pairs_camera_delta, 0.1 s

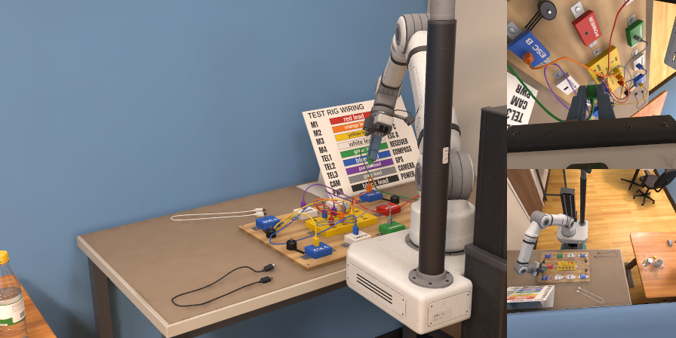R 352 -35 2074, -26 95 -20, 16 -16 -97, 14. Base. Camera 1576, -3 -96 -29

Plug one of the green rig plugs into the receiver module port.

position x=-56 y=+15 z=+8 rotation rx=+9.1 ry=-11.6 rz=+7.5 grip=-14 | base forward=+0 left=+0 turn_left=+0.0
